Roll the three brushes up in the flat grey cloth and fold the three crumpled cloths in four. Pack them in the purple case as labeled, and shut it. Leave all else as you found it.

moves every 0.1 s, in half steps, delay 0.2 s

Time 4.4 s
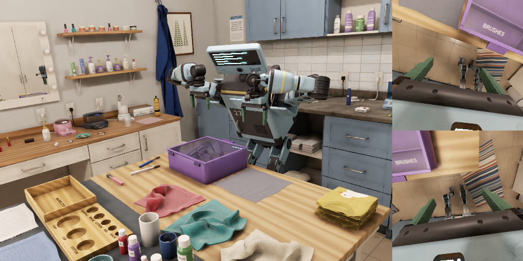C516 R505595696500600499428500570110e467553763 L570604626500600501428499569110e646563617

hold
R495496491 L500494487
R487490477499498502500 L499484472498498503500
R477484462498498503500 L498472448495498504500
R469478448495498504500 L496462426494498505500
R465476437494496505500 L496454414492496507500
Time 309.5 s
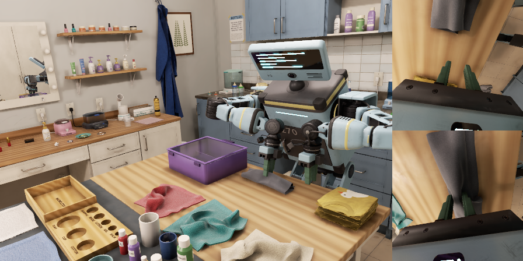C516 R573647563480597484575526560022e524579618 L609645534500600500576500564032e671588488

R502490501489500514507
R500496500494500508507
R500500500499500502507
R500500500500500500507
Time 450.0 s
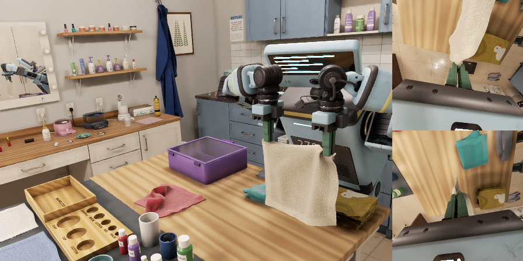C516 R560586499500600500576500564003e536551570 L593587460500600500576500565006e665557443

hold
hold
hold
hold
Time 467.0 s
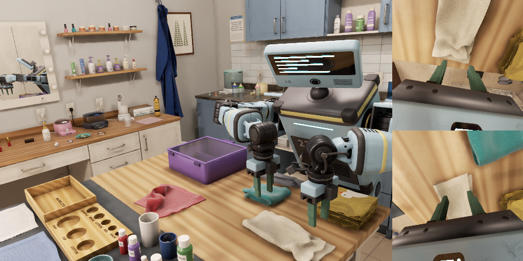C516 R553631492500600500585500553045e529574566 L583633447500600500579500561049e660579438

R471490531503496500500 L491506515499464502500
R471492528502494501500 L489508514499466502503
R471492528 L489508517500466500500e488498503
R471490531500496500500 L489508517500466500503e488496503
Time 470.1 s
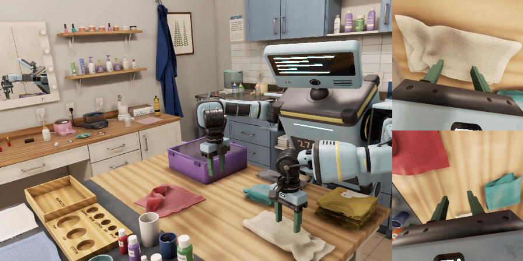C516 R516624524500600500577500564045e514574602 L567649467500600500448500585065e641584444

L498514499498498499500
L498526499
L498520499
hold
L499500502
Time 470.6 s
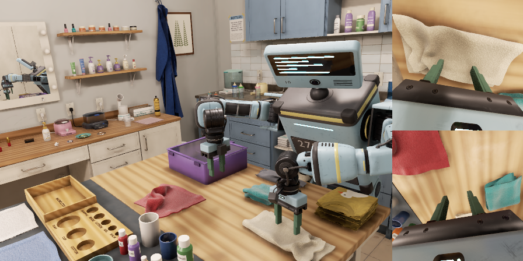C516 R516624524500600500577500564045e514574602 L567652467501600500447501585065e640585444

hold
hold
hold
L500502500
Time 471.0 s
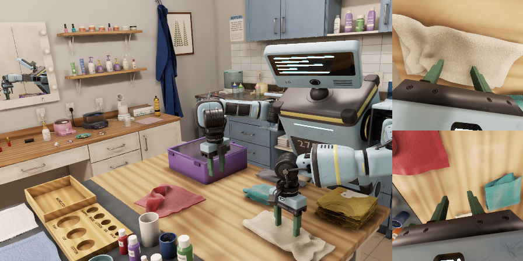C516 R516624524500600500577500564045e514574602 L567653467500600499447501585065e640585444

L500504500
L500506500
L500508500
L500508500
L500508500
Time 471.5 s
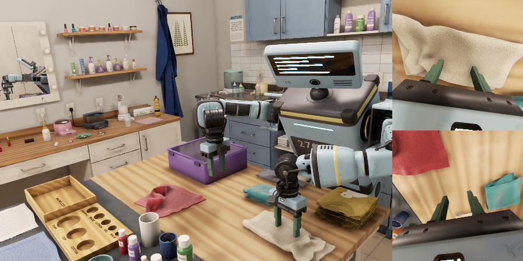C516 R516624524500600500577500564045e514574602 L567654467500600500447501585065e639586444

L500508500
L500508500
L500508500
L501508498
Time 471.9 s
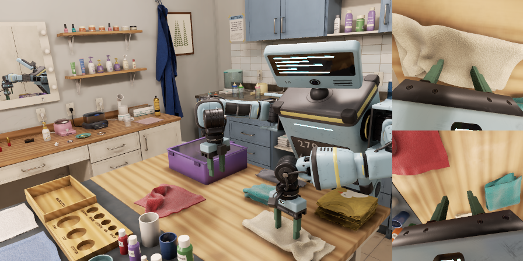C516 R516624524500600500577500564045e514574602 L567655467500600500447501585065e639587444

L501508498
hold
L500506500500500500493
hold
hold
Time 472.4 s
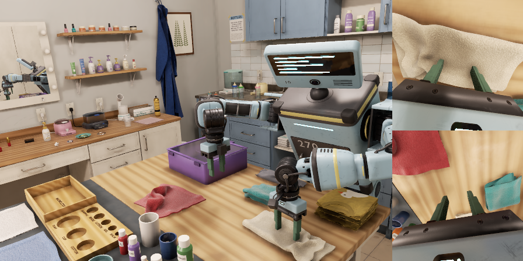C516 R516624524500600500577500564045e514574602 L567656467500600500447500585065e639587444

L501508498
L501508498500500500492
L501506498
hold
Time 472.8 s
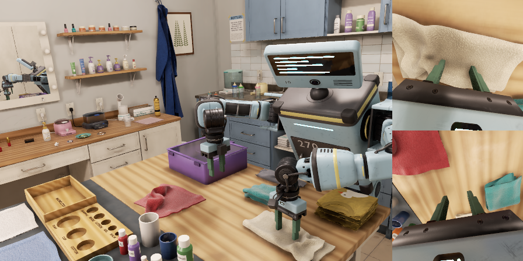C516 R516624524500600500577500564045e514574602 L567656467500600500447500585052e640588444

hold
L501508498500500500492
hold
hold
hold
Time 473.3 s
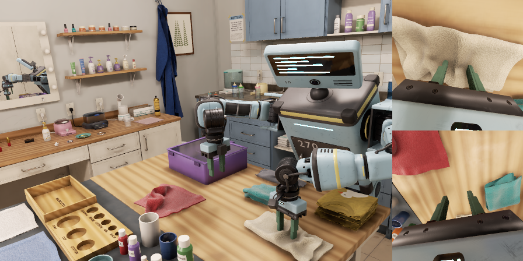C516 R516624524500600500577500564045e514574602 L567656467499600500447500585043e640588444

L501506498501500498492
hold
hold
hold
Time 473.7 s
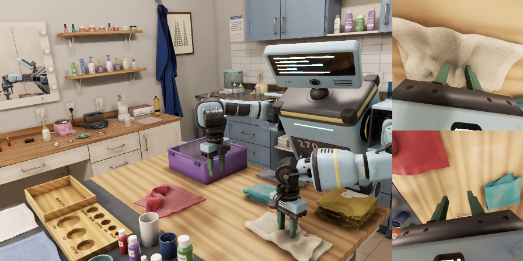C516 R516624524500600500577500564045e514574602 L567656467500600500447500585036e640588444

L500508500498500499492
hold
hold
hold
L503506500500500500492
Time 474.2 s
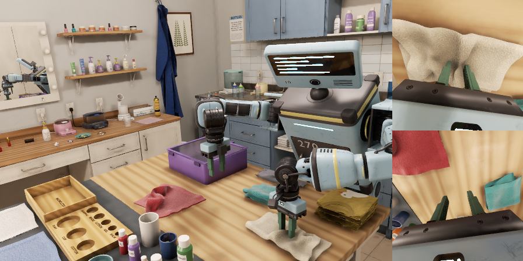C516 R516624524500600500577500564045e514574602 L567656467500600499447501585029e639588444

hold
hold
L502508501
L502508501501500498490
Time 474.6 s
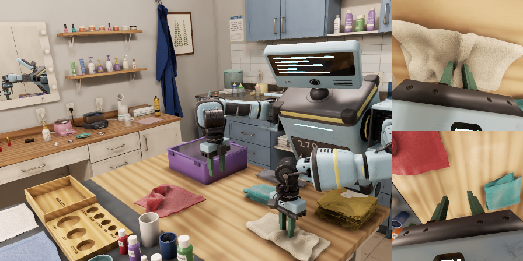C516 R516624524500600500577500564045e514574602 L567656467499600499447501585022e640588444

L503508500501500498490
hold
hold
L503508500501500498492
hold
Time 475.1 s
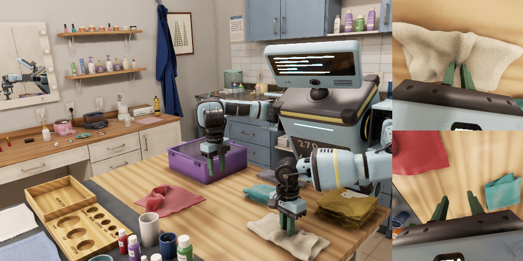C516 R516624524500600500577500564045e514574602 L567656467500600499447500585016e640588444

hold
hold
L502506501500500500494
hold
L501508498500500500494
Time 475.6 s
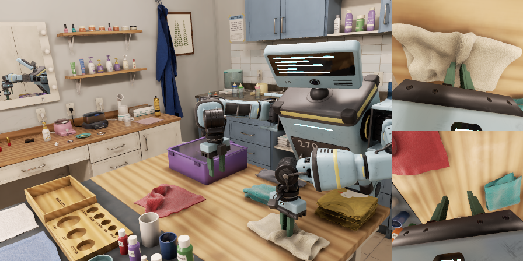C516 R516624524500600500577500564045e514574602 L567656467500600500447500585012e640588444

L503508500501500498494
L503508500501500498495
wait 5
L500488500
L503472500
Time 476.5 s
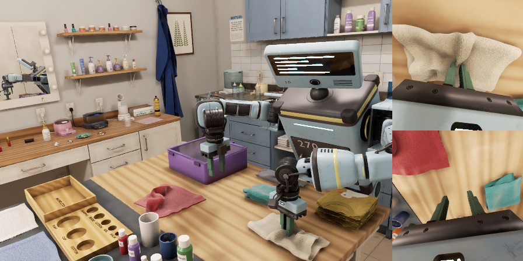C516 R516624524500600500577500564045e514574602 L567656467500600500447500585011e640588444

L502450501
L502432501
L499424502
L498424503e499460504
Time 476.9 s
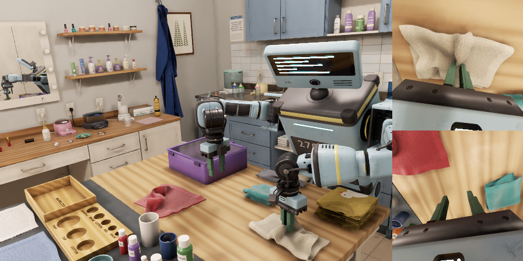C516 R516624524500600500577500564045e514574602 L567648467500600500447500585010e641583444

L495424506500498497500e492458507
L493424509498496499500e491458511
L489430514500494500500
L486438522500494500500
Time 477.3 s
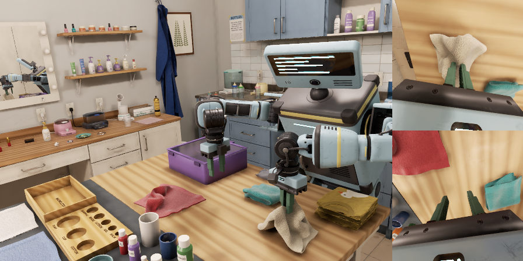C516 R516624524500600500577500564045e514574602 L566634468500600500446500584010e640577444

L476454534500492500500
L465466546500488500500
L458488554500488500500
L458504554500490500500e454494533
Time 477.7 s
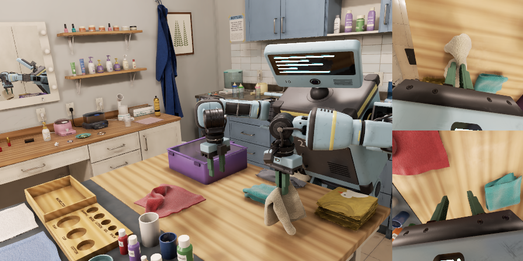C516 R516624524500600500577500564045e514573602 L563620472500600500442500582010e636570448

L466514544500492500500e460498529
L474512530e470500522
L486508515
L496504505
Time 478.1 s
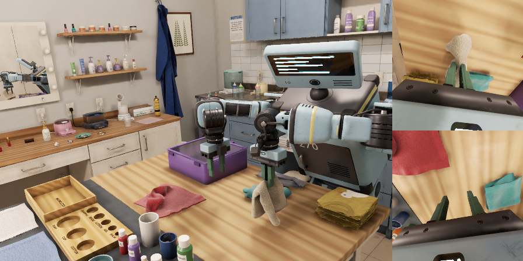C516 R516624524500600500577500564045e514574601 L555620483501600500436501577010e626569455

hold
hold
L500500500500498500500
hold
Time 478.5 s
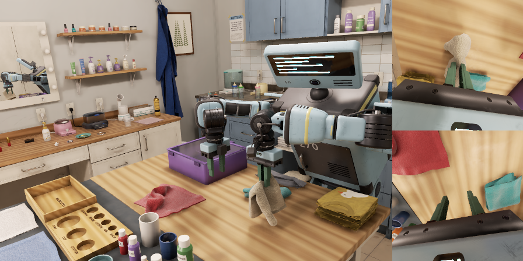C516 R516624524500600500577500564045e514574601 L553621485501600500436501577010e624569456

hold
hold
hold
hold
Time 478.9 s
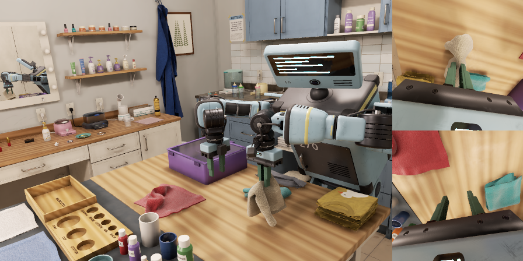C516 R516624524500600500577500564045e514574602 L553621485501600500436501577010e624569456

hold
hold
hold
hold
